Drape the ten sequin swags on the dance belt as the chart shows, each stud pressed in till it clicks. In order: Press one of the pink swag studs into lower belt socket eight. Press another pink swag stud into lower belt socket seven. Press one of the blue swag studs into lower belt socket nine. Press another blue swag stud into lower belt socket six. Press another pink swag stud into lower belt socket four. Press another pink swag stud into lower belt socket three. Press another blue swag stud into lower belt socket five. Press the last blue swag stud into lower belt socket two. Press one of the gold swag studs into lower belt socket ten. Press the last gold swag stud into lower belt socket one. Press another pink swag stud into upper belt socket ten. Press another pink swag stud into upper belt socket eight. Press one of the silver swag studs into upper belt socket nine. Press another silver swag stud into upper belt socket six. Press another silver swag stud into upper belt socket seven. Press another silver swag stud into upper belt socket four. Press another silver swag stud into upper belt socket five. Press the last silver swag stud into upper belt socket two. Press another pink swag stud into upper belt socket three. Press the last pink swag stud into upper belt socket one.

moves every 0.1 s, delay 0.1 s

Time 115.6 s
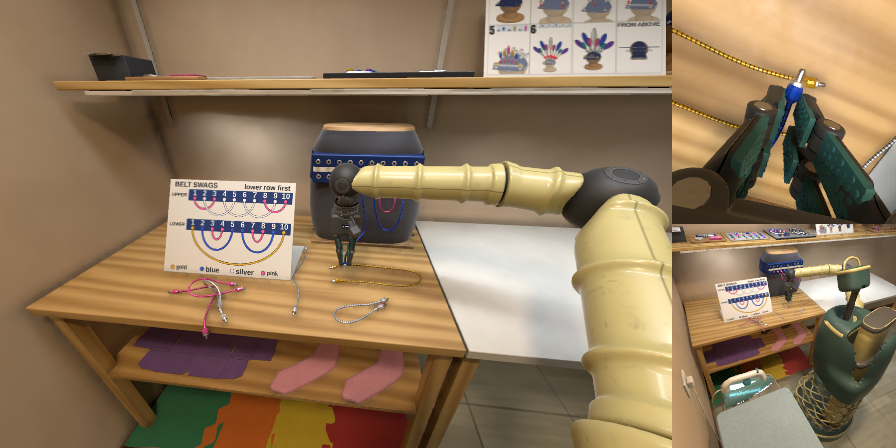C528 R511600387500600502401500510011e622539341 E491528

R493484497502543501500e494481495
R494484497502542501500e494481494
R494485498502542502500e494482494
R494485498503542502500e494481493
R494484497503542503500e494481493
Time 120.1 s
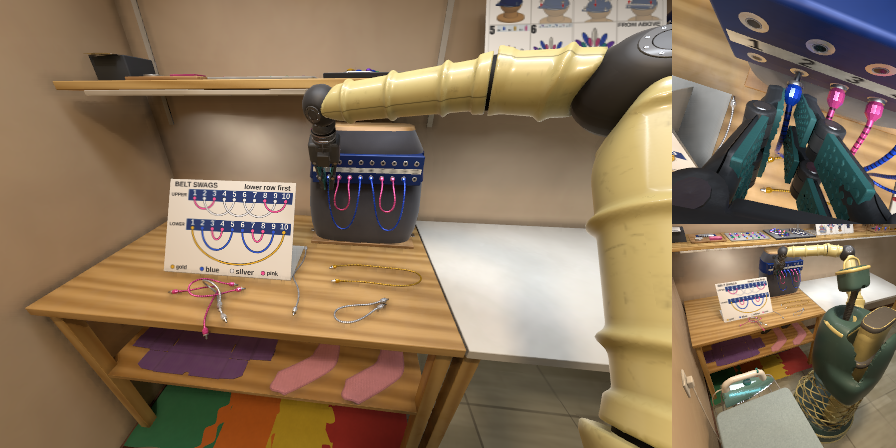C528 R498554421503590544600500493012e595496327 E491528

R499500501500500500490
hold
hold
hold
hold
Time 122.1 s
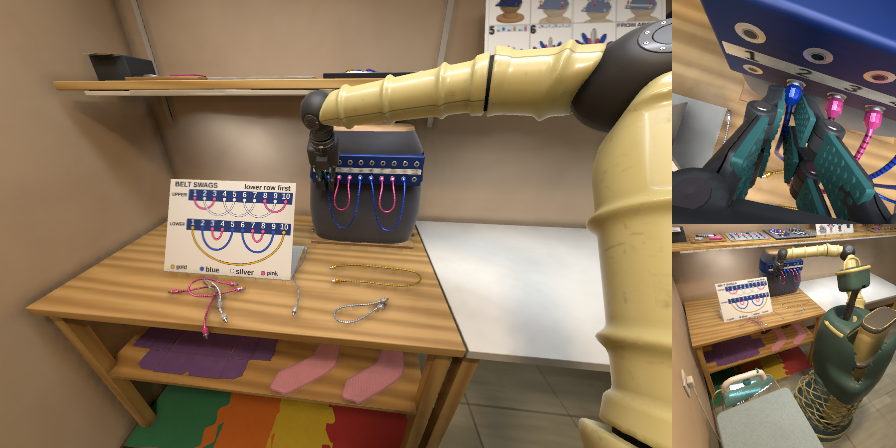C528 R498555423505586551600500490012e594495327 E491528

R500501503500500500510
R500501502
R500501500
hold
R499498498
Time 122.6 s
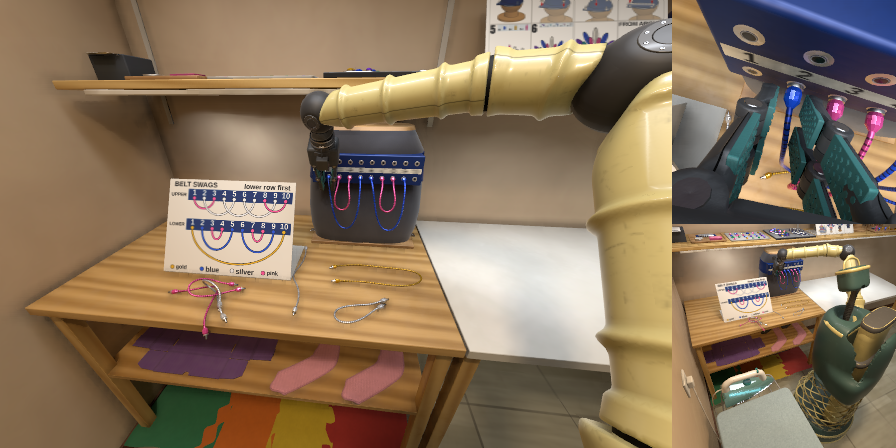C528 R498555423505586551600500490022e594495326 E491528

hold
hold
hold
hold
R500493494
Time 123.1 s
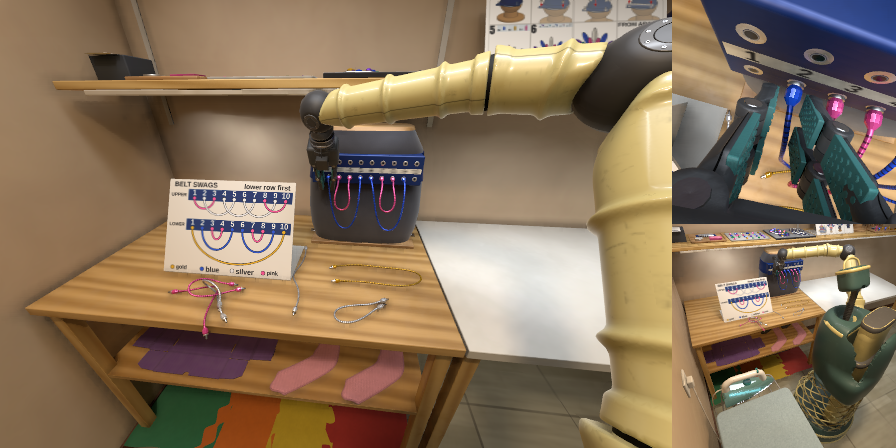C528 R498555423505586551600500490022e594495326 E491528

R499487486500498500506e506496494
R499489471498492496500e511496491
R501499459494484491500e515497490
R502517452491476488500e519503494
R503533451490470486500e522510500
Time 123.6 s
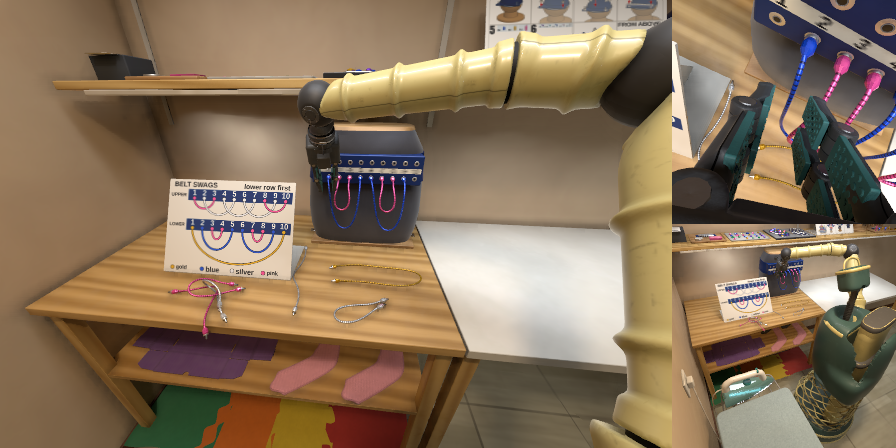C528 R498553408504588548599491508028e598493322 E491528

R505543455489465485500e522517505
R507546459488462485500e521522509
R508547469488461486500e519526514
R509548479488460488500e517530517
R510550489488459490500e516534519
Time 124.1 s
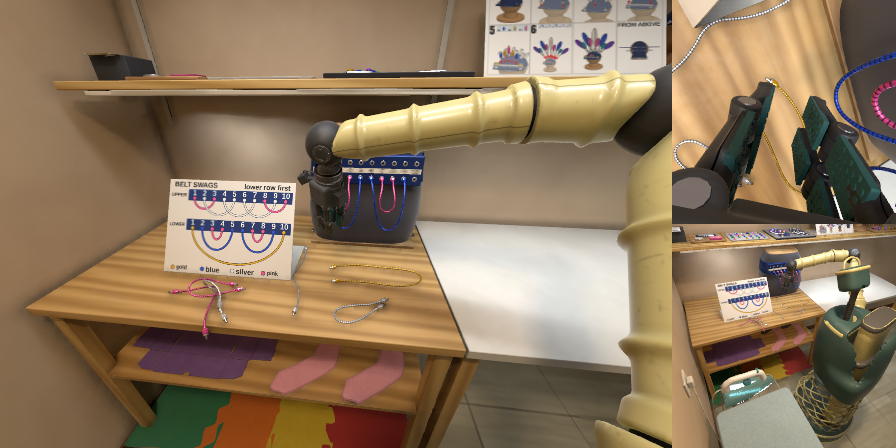C528 R501576387502595532565475572028e610502325 E491528

R511549496488459491500e514537520
R512547502489461493500e512537519
R511545507491464495500e510536518
R509537515494474497500e506529515
R507528523496485499500e499521513
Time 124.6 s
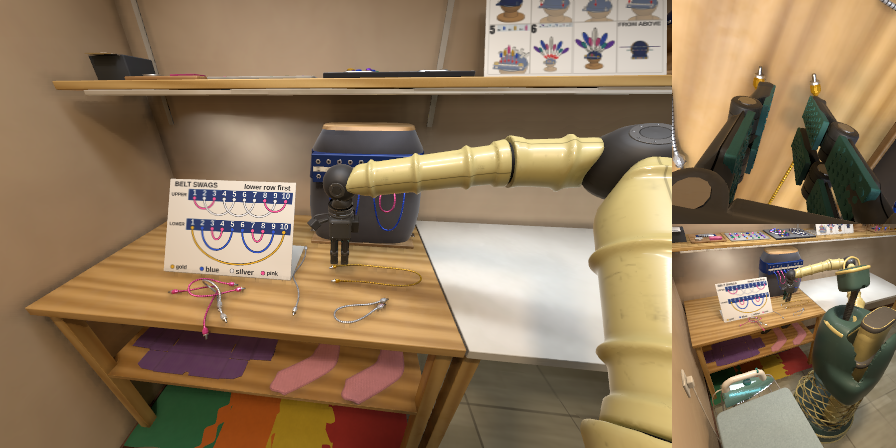C528 R507602388499599513498487599028e617522335 E491528

R504518523498494499500e497513509
R502511518e496508507
R500504510501500500500
hold
hold
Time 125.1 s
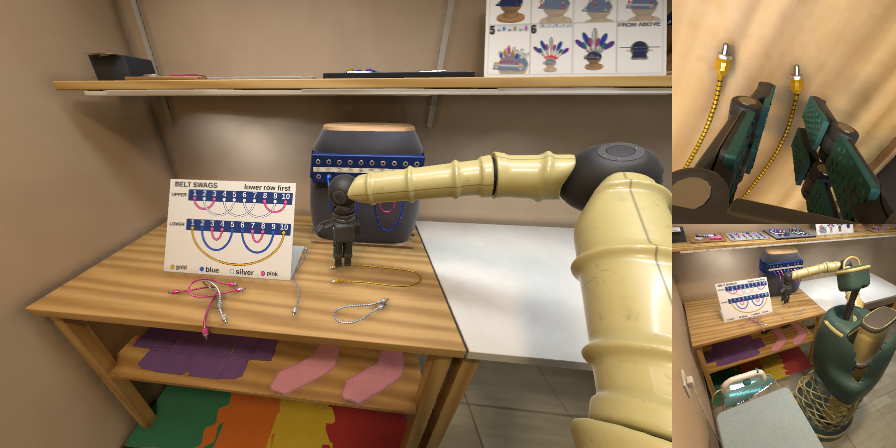C528 R509610397499599510489490599028e616529340 E491528

hold
hold
hold
R500505502500500500493
R500510504
R499513505
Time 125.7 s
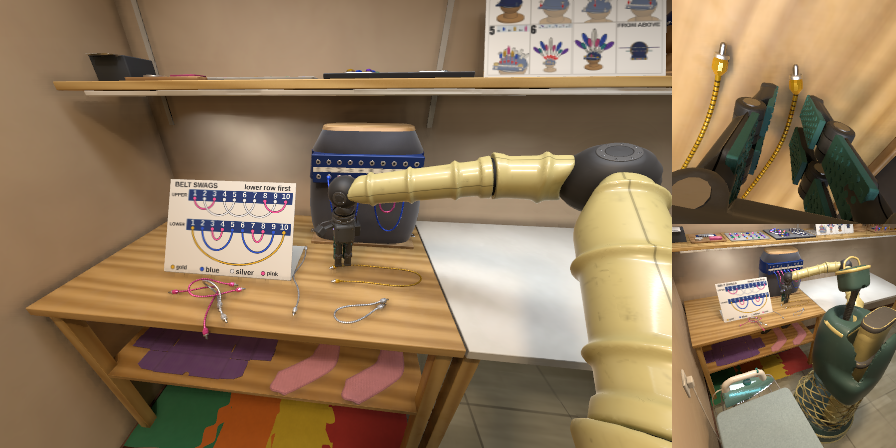C528 R509611398499599510489490599021e616529341 E491528

R499513504
R500512502
R500510501
R499506500
hold
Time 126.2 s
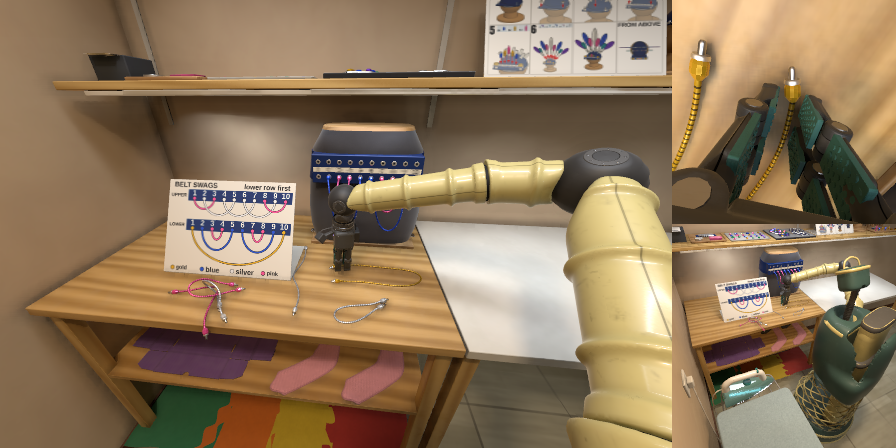C528 R509618399499599510489490599021e614531342 E491528

hold
R500499500500500500479
hold
R500500500
hold
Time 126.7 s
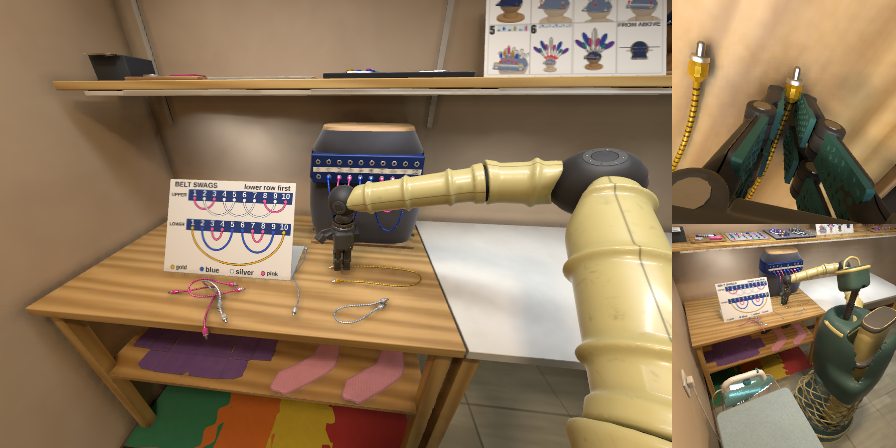C528 R509618399499599510489490599012e614531342 E491528

hold
hold
R500494492500501500500e504499497
R500488484500502500500e506495494
R501481477501505500500e508489490
R503477473501508500500e510485486
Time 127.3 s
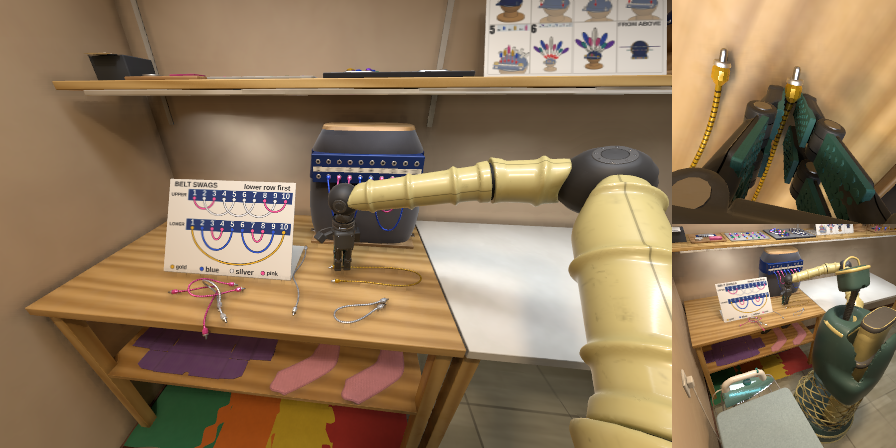C528 R509614394499599511491489599012e616530341 E491528

R510471474502514501500e516482480
R519466478503522502500e520481475
R529461485504532503500e525480470
R538458491505540504500e528480465
R542456494506543505500e530482462
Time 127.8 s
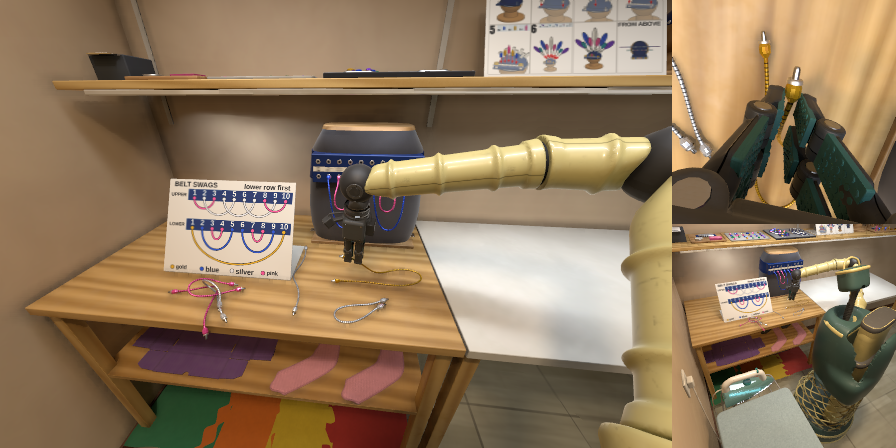C528 R519596383501598518533483593012e626521329 E491528

R542456495507543506500e529486462
R541457494508543506500e528489462
R542456495509543507500e526491462
R542456495509543509500e526494463
R542456496509542510500e525496464
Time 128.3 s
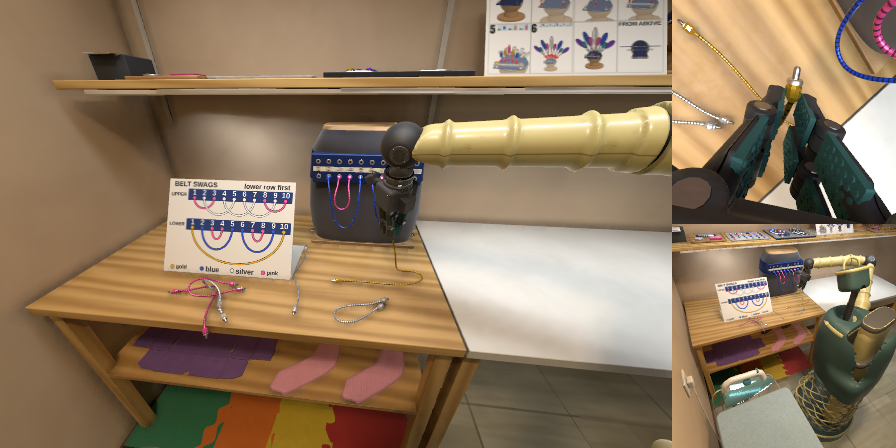C528 R542572380506595530592483536012e642514307 E491528

R541459504510540511500e520499470
R539463517509537511500e514500478
R529477537506525507500e500498497
R518492553503512503500e489497514
R509501554502505500500e484497521
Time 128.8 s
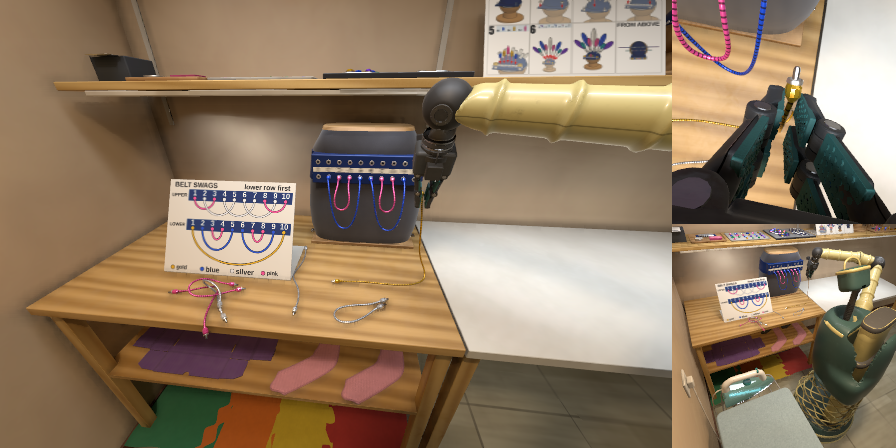C528 R561555390510592538597500476012e651513295 E491528

R505504544e486499519
R503504532
R502503523
R501502513
hold
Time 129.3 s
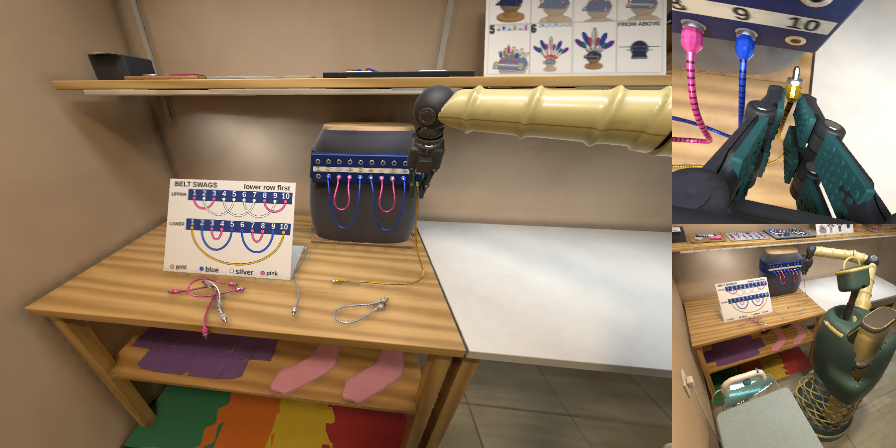C528 R564557409511592539596500473012e644512303 E491528

hold
hold
hold
hold
hold
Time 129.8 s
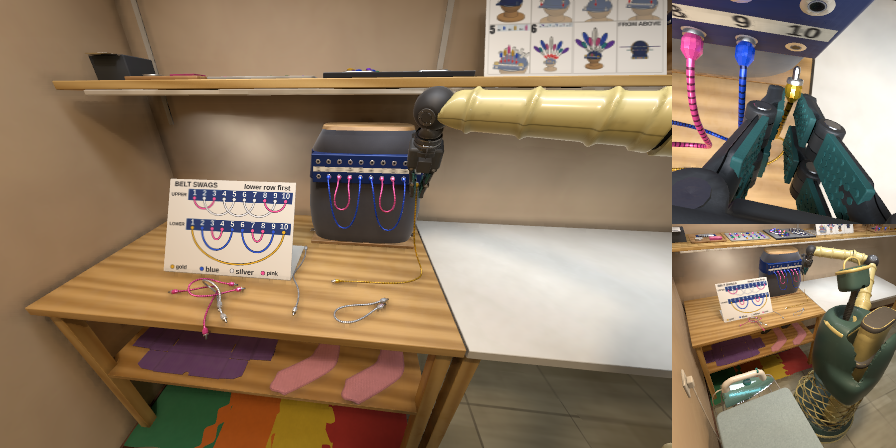C528 R564557409511591539596500473012e644512304 E491528

R498498505500500501506
R498497509499499501500
R498498509
R499500507
hold
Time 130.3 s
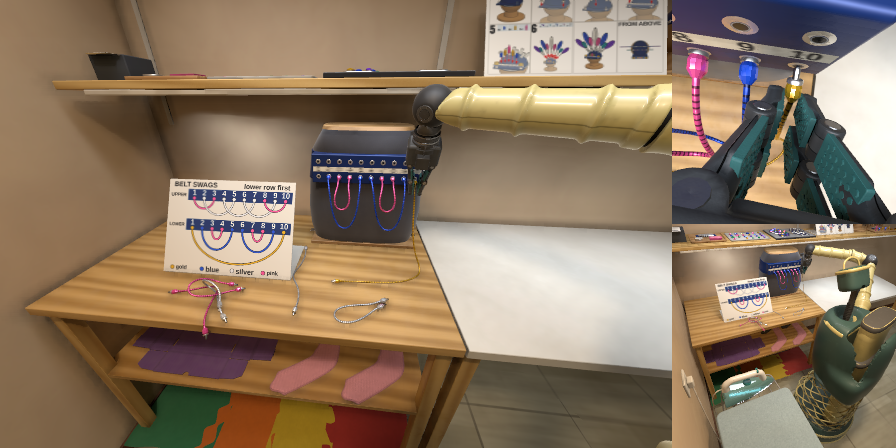C528 R564556413510592538596500474012e642512305 E491528

hold
R500499501
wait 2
R500498502
R500496502
R500495501
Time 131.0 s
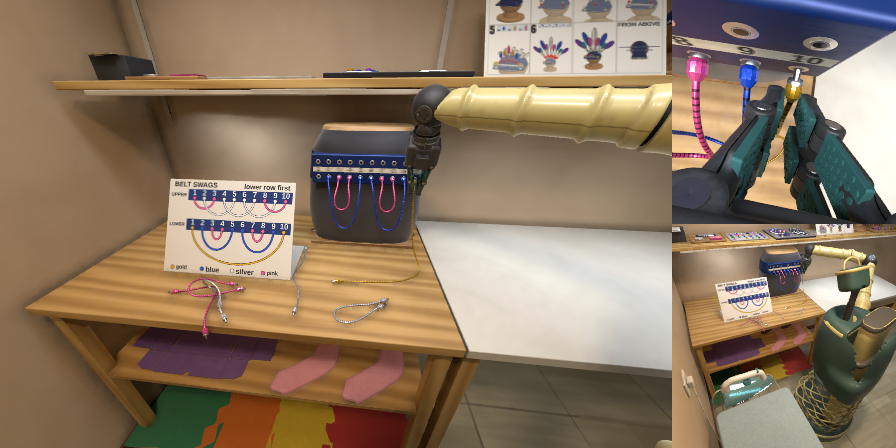C528 R564556413510592538597500474012e642512306 E491528

R500493501
R501492501
R501493501
hold
R501499502
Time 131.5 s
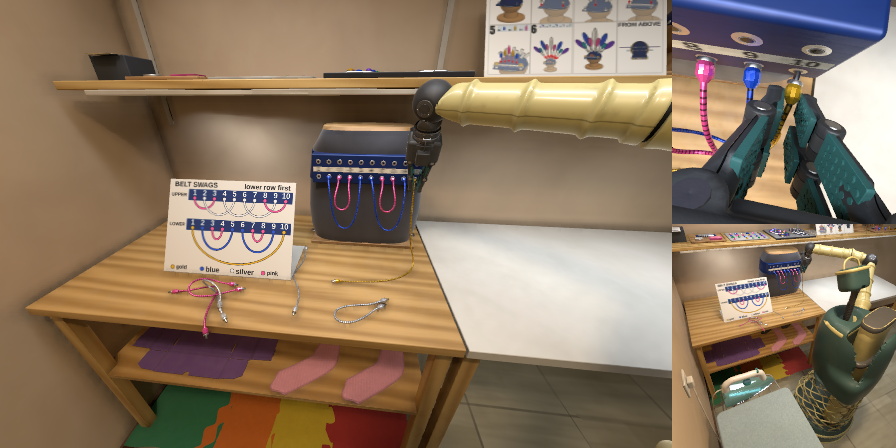C528 R564554413510592538597500474012e642511306 E491528

R501500502501501500490
Re501503501
hold
hold
hold
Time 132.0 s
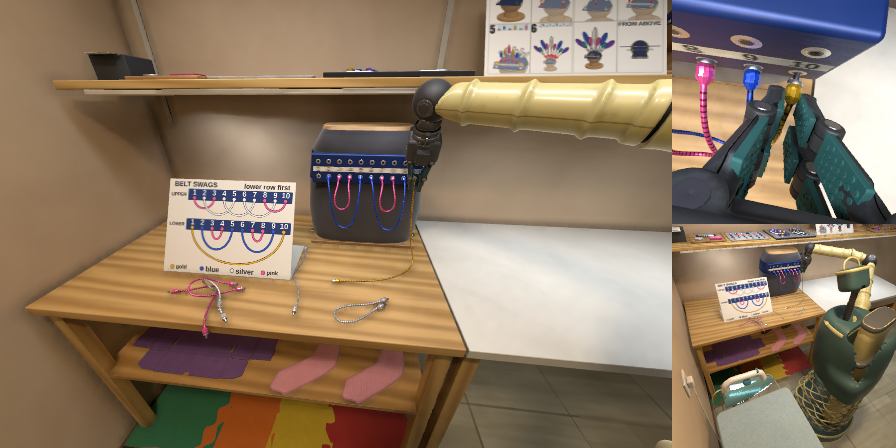C528 R564553413510592538597501474012e642511306 E491528

hold
hold
hold
R504501500505494499500
R506503500509489498500
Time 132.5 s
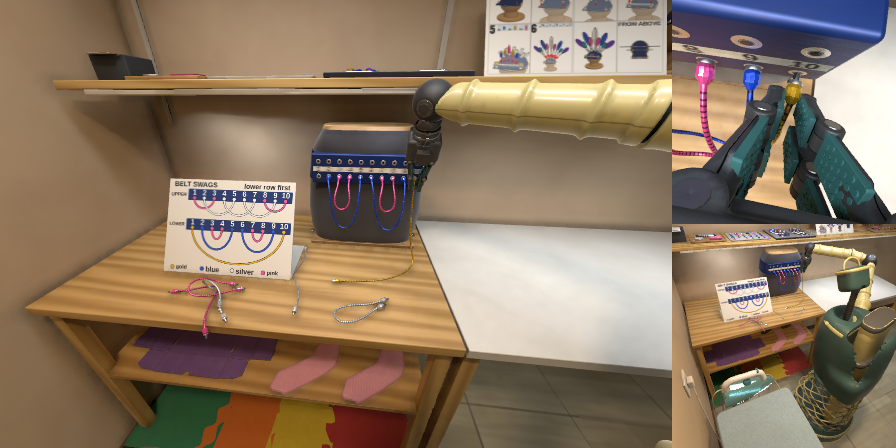C528 R564553413510592539597501475012e642511306 E491528

R505502501507492499500
R503501503
R501500505
R502501506
R502501507
